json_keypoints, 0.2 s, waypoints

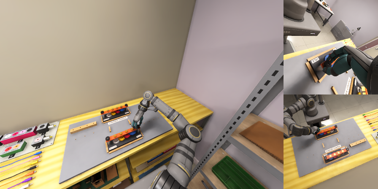R 411 -32 95, -2 6 -100, -36 93 6, 22, tips 13 21 104, 20 55 106, 6 56 105. Base. Camera 20 121 628, 76 -35 -55, -42 -91 0
{"arm": {"points": [413.3, -38.6, 214.6, 418.2, -51.3, 93.5, 403.0, -12.3, 96.1], "thumb": [13.0, 21.3, 104.2], "index": [20.2, 55.1, 105.5], "middle": [5.7, 56.4, 104.8]}, "base": [0.0, 0.0, 0.000]}

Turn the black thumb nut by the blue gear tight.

{"arm": {"points": [412.2, -38.3, 214.4, 414.4, -44.1, 93.8, 404.6, -18.8, 95.4], "thumb": [14.0, 34.5, 100.4], "index": [19.4, 47.1, 103.5], "middle": [4.7, 50.9, 103.0]}}
